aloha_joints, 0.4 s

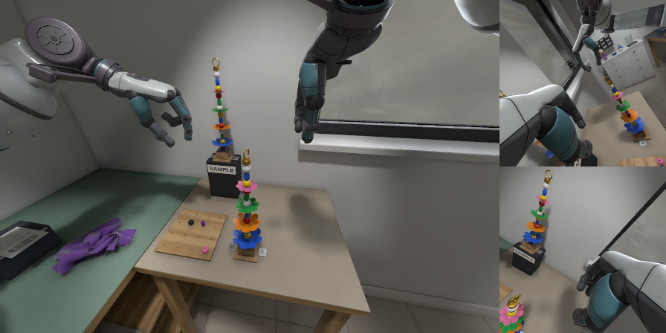R joints 154 40 -81 122 86 -97 83, 609 -42 1168, 0 1 -100, 100 -3 0, 34, tips 21 31 153, 33 85 155, 9 86 154. L joints 112 71 -47 111 122 -71 -28, 636 267 1122, 10 -27 -96, -33 90 -29, 13, tips 21 -34 153, 23 -82 155, 8 -54 93. Torso joints 295. Base. Head 10 30. Camera 263 15 1269, 85 15 -50, 17 -99 0
[1.952, 1.239, -0.828, 1.931, 2.125, -1.247, -0.484, 0.11, 0.021, -0.034, 0.153, 0.023, -0.082, 0.155, 0.008, -0.054, 0.093, 2.687, 0.693, -1.420, 2.123, 1.497, -1.688, 1.445, 0.29, 0.021, 0.031, 0.153, 0.033, 0.085, 0.155, 0.009, 0.086, 0.154, 0.295, 0.000, 0.000, 0.000, 0.171, 0.522]

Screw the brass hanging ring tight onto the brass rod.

done
